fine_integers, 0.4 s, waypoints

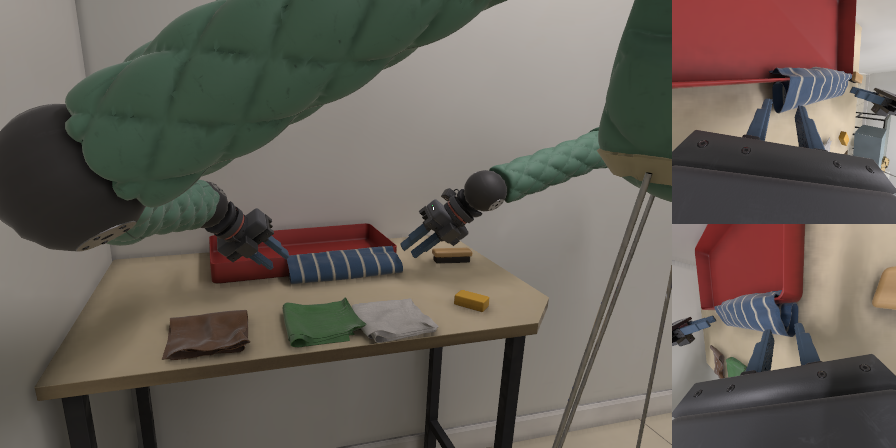R 616 -100 61, 59 42 -69, -13 -79 -59, 30. L 757 180 65, -1 -73 -68, -59 -55 59, 34. Base. Camera -55 697 417, 73 -62 -28, -65 -76 0
61588,-10049,6120,-24272,4253,-7487,3029,75652,17974,6508,22258,-7383,3017,3357,0,0,0

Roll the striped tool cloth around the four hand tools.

62599,-9847,5359,-23141,6164,-6450,3429,75637,17311,5489,21914,-6573,2200,3360,-5,3,1
